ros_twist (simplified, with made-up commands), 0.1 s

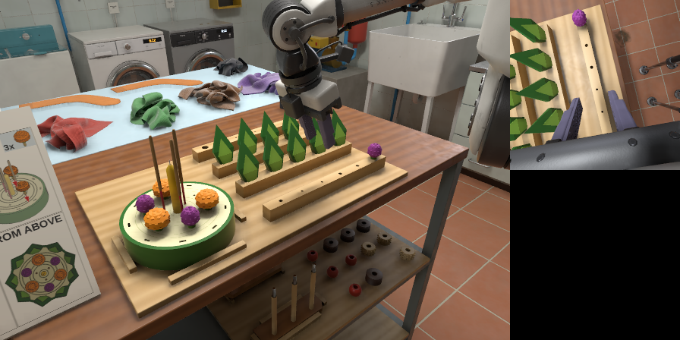R 589 -90 988, -1 -37 -93, -100 2 0, 40. Base. Camera 153 367 1273, 71 -50 -50, -59 -81 -3

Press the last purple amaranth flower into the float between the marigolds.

twist: {linear: {x: 0.021, y: -0.252, z: -0.024}, angular: {x: 0.00, y: -0.01, z: -0.75}}
gripper: {position: 0.040}
cmd_vel: {linear: {x: 0.000, y: 0.000}, angular: {z: 0.00}}
